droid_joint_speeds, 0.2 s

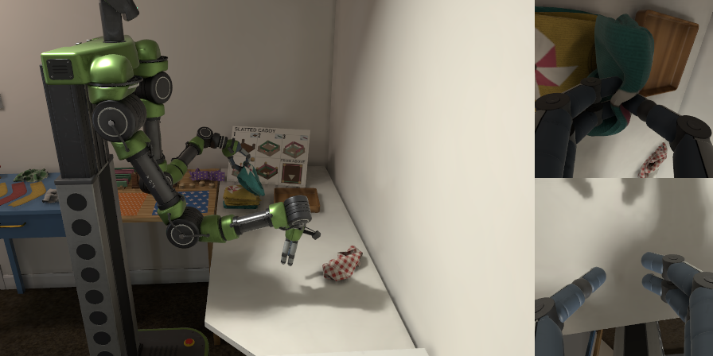R joints 5 19 88 46 -103 115, 560 -175 110, -15 10 -98, -26 -96 -6, 33, tips 0 -26 146, 12 25 147, -12 25 147. L joints 59 -10 122 61 -70 122, 423 481 180, 55 0 -84, 84 -1 55, 0, tips 0 5 141, 12 -9 145, -12 -8 144. Torso joints 645. Base. Camera 427 -1431 914, 5 92 -38, 100 -5 0

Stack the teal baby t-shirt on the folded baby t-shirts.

[0.00, 0.00, 0.00, 0.00, 0.00, 0.00, 0.74, 0.000, 0.000, 0.000, 0.000, 0.000, 0.000, 0.000, 0.000, 0.000, 0.04, -0.03, 0.00, -0.10, -0.09, -0.02, 1.00, 0.000, 0.000, 0.000, 0.000, 0.000, 0.000, 0.000, 0.000, 0.000, 0.000, 0.000, 0.000, 0.00]
